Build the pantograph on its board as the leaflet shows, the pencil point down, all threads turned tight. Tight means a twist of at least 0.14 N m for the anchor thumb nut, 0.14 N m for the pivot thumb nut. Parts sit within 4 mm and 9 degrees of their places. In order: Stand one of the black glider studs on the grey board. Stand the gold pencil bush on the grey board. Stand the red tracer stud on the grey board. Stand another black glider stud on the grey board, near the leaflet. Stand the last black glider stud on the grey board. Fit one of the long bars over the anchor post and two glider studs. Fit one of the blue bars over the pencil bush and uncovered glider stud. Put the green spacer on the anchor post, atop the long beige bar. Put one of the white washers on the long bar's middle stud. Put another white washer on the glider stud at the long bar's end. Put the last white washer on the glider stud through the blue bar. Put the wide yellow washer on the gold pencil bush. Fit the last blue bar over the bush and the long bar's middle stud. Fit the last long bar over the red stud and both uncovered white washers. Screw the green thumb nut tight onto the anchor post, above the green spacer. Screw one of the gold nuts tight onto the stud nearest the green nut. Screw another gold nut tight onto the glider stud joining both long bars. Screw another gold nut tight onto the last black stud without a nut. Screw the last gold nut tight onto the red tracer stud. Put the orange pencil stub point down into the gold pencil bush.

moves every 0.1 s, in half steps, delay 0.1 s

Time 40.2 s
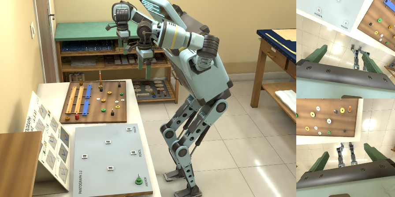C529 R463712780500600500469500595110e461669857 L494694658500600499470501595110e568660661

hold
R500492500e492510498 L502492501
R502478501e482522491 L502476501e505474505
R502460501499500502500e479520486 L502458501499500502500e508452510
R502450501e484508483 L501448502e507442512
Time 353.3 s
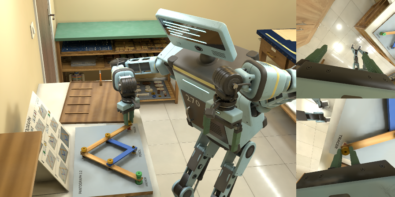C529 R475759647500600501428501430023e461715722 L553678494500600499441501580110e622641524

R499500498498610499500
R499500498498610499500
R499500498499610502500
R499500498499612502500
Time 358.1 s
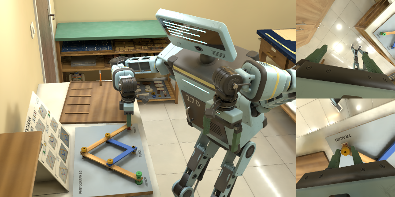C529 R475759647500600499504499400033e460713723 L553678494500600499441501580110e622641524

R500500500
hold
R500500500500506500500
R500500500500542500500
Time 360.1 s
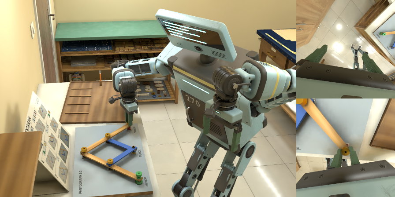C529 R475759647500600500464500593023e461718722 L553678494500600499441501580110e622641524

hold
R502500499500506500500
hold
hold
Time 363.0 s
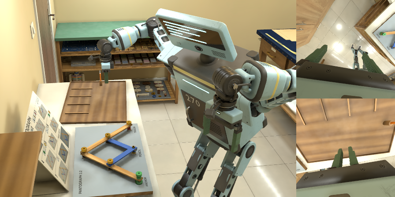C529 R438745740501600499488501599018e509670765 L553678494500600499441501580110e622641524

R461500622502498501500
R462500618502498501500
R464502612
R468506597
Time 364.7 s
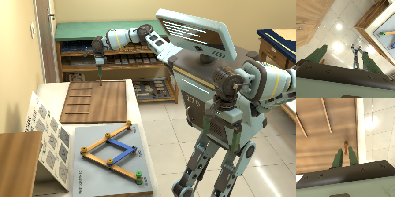C529 R425757781500600499486501599018e497681763 L553678494500600499441501580110e622641524

R500510500
hold
hold
R500500500500500500481
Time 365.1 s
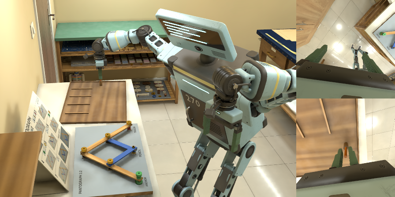C529 R425760781500600499486501599018e497682762 L553678494500600499441501580110e622641524

hold
hold
hold
hold
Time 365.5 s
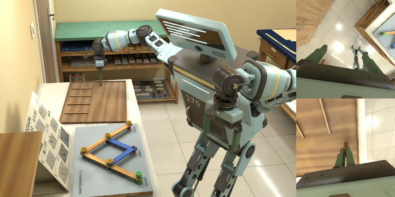C529 R425760782500600499486501599006e497682762 L553678494500600499441501580110e622641524

hold
R500476500
R501450498
R502420494
R505406483
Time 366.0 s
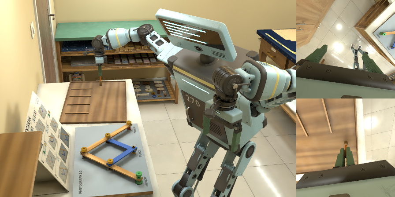C529 R425753781500600499486501599006e498680763 L553678494500600499441501580110e622641524

R516418446e537470510
R529442408
R535468385500498500500
R539488376
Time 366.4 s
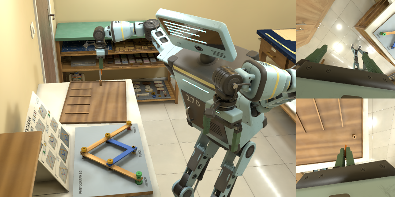C529 R428737770499600500486500599006e505674764 L553678494500600499441501580110e622641524

R538500373498498499500
R538502373496496499500
R538502373
R538502372498496499500e488504497
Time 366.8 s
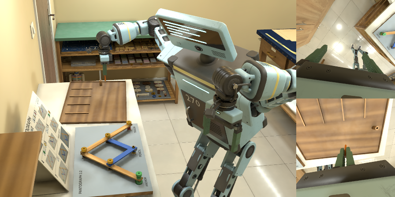C529 R438736741499600500483500599006e511669765 L553678494501600499441501580110e622641524

R538502372e476512496
R538502372498496499500
R538502373499496498500
R537504375499496498500
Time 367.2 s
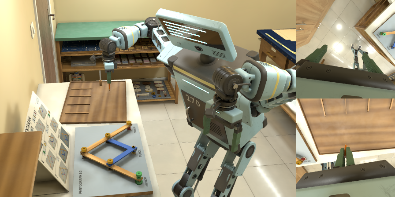C529 R445735717499600500481500598006e506670764 L553678494500600499441501580110e622641524

R538502373498494499500
R538502373498494499500
R537502377498496499500
R536502379498496499500
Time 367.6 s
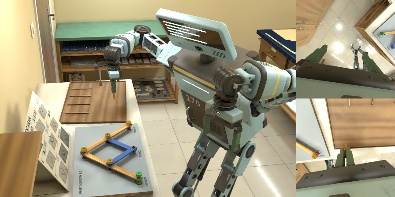C529 R455736686500600500477500597006e490680758 L553678494500600499441501580110e622641524

R536500379500496500500e391614403
R537500377500496500500e399594376
R538498373500494500500e410558364
R540502372e426520366
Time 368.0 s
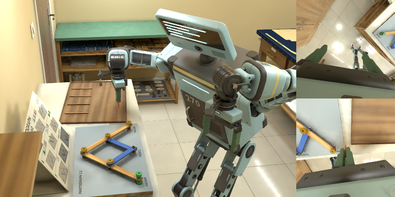C529 R462735664500600499475500597006e467703738 L553678494501600499441501580110e622641524

R538500373498496499500e441486371
R537500375498496499500e454464376
R539500376498496499500e465456375
R537500375498496499500e478466372
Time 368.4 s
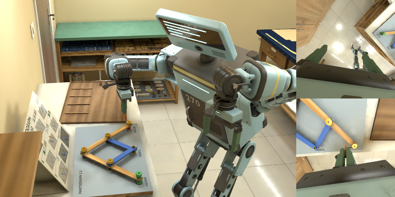C529 R471735633500600500471500596006e453702709 L553678494500600499441501580110e622641524

R537500377e490468373
R535500383498498499500e501474380
R531506401e508492399
R526512418499498498500e513504421
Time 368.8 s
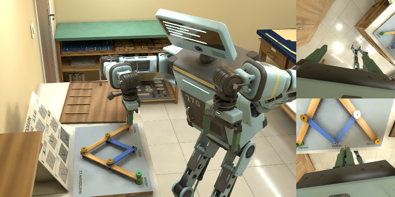C529 R479735607499600501469499595006e450694681 L553678494501600499441501580110e622641524

R516518448
R507526475498498499500
R503520490
hold
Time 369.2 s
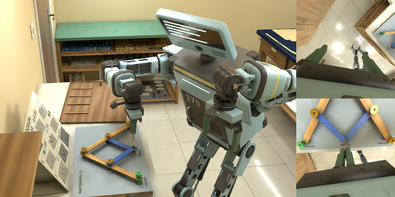C529 R482739598500600500468500595006e453696669 L553678494500600499441501580110e622641524

hold
hold
R499512502
R499524502
R499526502
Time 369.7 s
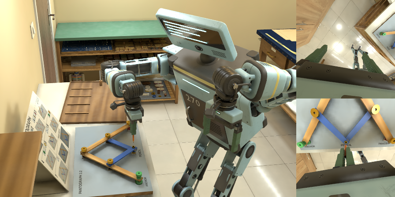C529 R482741597500600499468501595006e453697669 L553678494500600499441501580110e623641524

R500522500
R502518501
R500514500
hold
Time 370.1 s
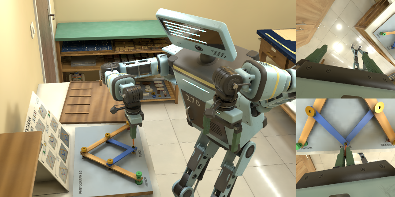C529 R482746598500600500468501595006e453700669 L553678494500600499441501580110e623641524

R500502500
hold
hold
R500512500
R500524500
